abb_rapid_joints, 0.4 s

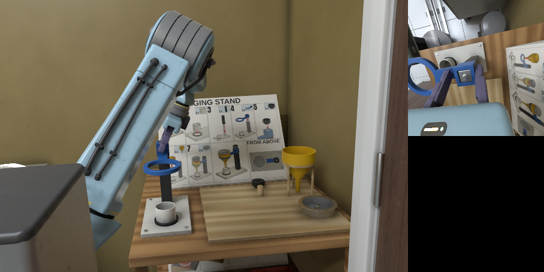R joints 56 39 51 84 -30 88 54, 556 -154 1032, 1 44 -90, 100 0 1, 45. Torso joints 458. Base. Camera -346 -194 1258, 97 -8 -23, -9 -99 -5
MoveAbsJ [56.3,38.6,51.4,83.8,-29.7,88.3,54.2], vmax, fine, tool0;
g_MoveTo 45.4;
Set_torso [457.7];
Set_base [0.0,0.0,0.0];

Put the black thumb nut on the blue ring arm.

MoveAbsJ [54.7,39.2,50.6,75.5,-36.2,100.3,44.9], vmax, fine, tool0;
